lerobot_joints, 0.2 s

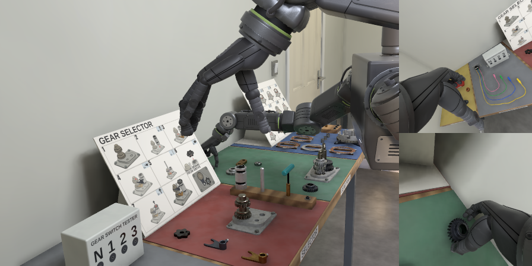R joints 38 45 -23 58 55 -54 -11, 615 -466 21, 0 0 -100, 100 1 0, 59, tips 13 3 105, 20 74 105, 5 75 105, -8 34 55, -18 33 50. L joints 54 120 -29 116 113 -70 10, 348 450 396, 0 0 -100, -100 0 0, 81, tips 13 10 103, 18 -89 104, 3 -90 105, -11 -90 102, -24 -88 86. Torso joints 799. Base. Camera 250 941 514, 26 -93 -24, -97 -25 -6
{"right_j1.pos": 38.1, "right_j2.pos": 45.0, "right_j3.pos": -23.1, "right_j4.pos": 58.4, "right_j5.pos": 55.1, "right_j6.pos": -53.5, "right_j7.pos": -10.5, "right_grip.pos": 73, "right_thumb_x.pos": 12.7, "right_thumb_y.pos": 3.1, "right_thumb_z.pos": 104.8, "right_index_x.pos": 20.2, "right_index_y.pos": 74.5, "right_index_z.pos": 105.3, "right_middle_x.pos": 5.1, "right_middle_y.pos": 74.8, "right_middle_z.pos": 105.2, "right_ring_x.pos": -8.4, "right_ring_y.pos": 34.0, "right_ring_z.pos": 55.1, "right_little_x.pos": -18.1, "right_little_y.pos": 32.9, "right_little_z.pos": 50.1, "left_j1.pos": 53.6, "left_j2.pos": 119.8, "left_j3.pos": -29.2, "left_j4.pos": 116.0, "left_j5.pos": 112.7, "left_j6.pos": -69.5, "left_j7.pos": 9.9, "left_grip.pos": 100, "left_thumb_x.pos": 12.6, "left_thumb_y.pos": 10.4, "left_thumb_z.pos": 103.3, "left_index_x.pos": 17.7, "left_index_y.pos": -89.1, "left_index_z.pos": 104.2, "left_middle_x.pos": 3.3, "left_middle_y.pos": -89.6, "left_middle_z.pos": 105.2, "left_ring_x.pos": -10.6, "left_ring_y.pos": -90.1, "left_ring_z.pos": 102.1, "left_little_x.pos": -23.7, "left_little_y.pos": -87.9, "left_little_z.pos": 85.7, "t1.pos": 799.0, "forward.pos": 0.0, "left.pos": 0.0, "turn_left.pos": 0.0}

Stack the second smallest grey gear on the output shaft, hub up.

{"right_j1.pos": 37.9, "right_j2.pos": 44.2, "right_j3.pos": -23.2, "right_j4.pos": 57.0, "right_j5.pos": 55.1, "right_j6.pos": -52.4, "right_j7.pos": -11.4, "right_grip.pos": 52, "right_thumb_x.pos": 12.8, "right_thumb_y.pos": 12.8, "right_thumb_z.pos": 104.8, "right_index_x.pos": 20.2, "right_index_y.pos": 65.3, "right_index_z.pos": 105.3, "right_middle_x.pos": 5.1, "right_middle_y.pos": 64.6, "right_middle_z.pos": 105.2, "right_ring_x.pos": -8.4, "right_ring_y.pos": 34.0, "right_ring_z.pos": 54.8, "right_little_x.pos": -17.9, "right_little_y.pos": 32.9, "right_little_z.pos": 50.2, "left_j1.pos": 53.6, "left_j2.pos": 119.8, "left_j3.pos": -29.2, "left_j4.pos": 116.0, "left_j5.pos": 112.7, "left_j6.pos": -69.5, "left_j7.pos": 9.9, "left_grip.pos": 100, "left_thumb_x.pos": 12.6, "left_thumb_y.pos": 10.4, "left_thumb_z.pos": 103.3, "left_index_x.pos": 17.7, "left_index_y.pos": -89.1, "left_index_z.pos": 104.2, "left_middle_x.pos": 3.3, "left_middle_y.pos": -89.6, "left_middle_z.pos": 105.2, "left_ring_x.pos": -10.6, "left_ring_y.pos": -90.1, "left_ring_z.pos": 102.1, "left_little_x.pos": -23.7, "left_little_y.pos": -87.9, "left_little_z.pos": 85.7, "t1.pos": 799.0, "forward.pos": -0.1, "left.pos": -0.1, "turn_left.pos": 0.0}
